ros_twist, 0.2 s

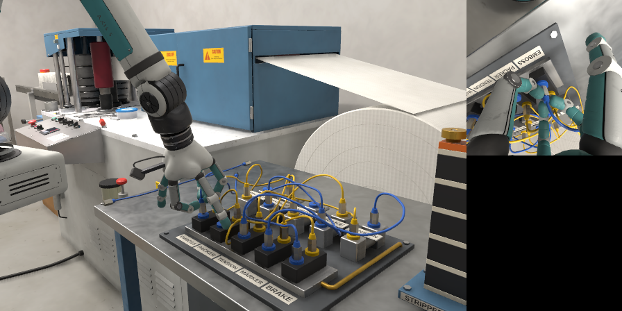R 339 -290 877, 30 -8 -95, 94 -17 31, 13, tips 0 -14 130, 97 -31 141, 10 12 130, -9 11 130, -97 -32 141. Base. Camera -288 -756 1189, 82 50 -26, 51 -86 -3

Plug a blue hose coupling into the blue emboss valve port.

twist: {linear: {x: -0.004, y: 0.001, z: 0.011}, angular: {x: 0.12, y: 0.42, z: 0.02}}
gripper: {position: 0.014}
thumb: {thumb_x: 0.000, thumb_y: 0.000, thumb_z: 0.000}
index: {index_x: 0.007, index_y: -0.002, index_z: -0.003}
middle: {middle_x: 0.000, middle_y: 0.000, middle_z: 0.000}
ring: {ring_x: 0.000, ring_y: 0.000, ring_z: 0.000}
little: {little_x: -0.007, little_y: -0.003, little_z: -0.004}
cmd_vel: {linear: {x: 0.000, y: 0.000}, angular: {z: 0.00}}
